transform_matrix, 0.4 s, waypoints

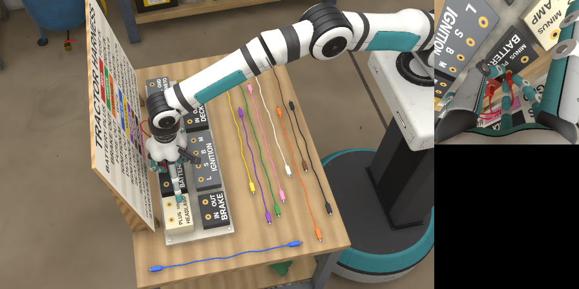R 802 84 95, 10 -1 -100, 98 -17 10, 19, tips 0 -17 147, 113 -37 129, 11 14 146, -11 14 147, -113 -36 129. Base. Camera 731 747 1171, -6 -55 -84, -98 18 -5
matrix: 0.171 0.981 0.096 0.802 0.985 -0.171 -0.011 0.084 0.006 0.096 -0.995 0.095; gripper: 0.019; thumb: 0.000 -0.017 0.147; index: 0.113 -0.037 0.129; middle: 0.011 0.014 0.146; ring: -0.011 0.014 0.147; little: -0.113 -0.036 0.129
base: 0.000 0.000 0.000

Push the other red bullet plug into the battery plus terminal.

matrix: 0.173 0.981 0.090 0.801 0.985 -0.173 -0.013 0.082 0.003 0.091 -0.996 0.090; gripper: 0.004; thumb: 0.000 -0.018 0.147; middle: -0.006 0.008 0.138; ring: 0.008 0.007 0.138; little: -0.112 -0.036 0.129
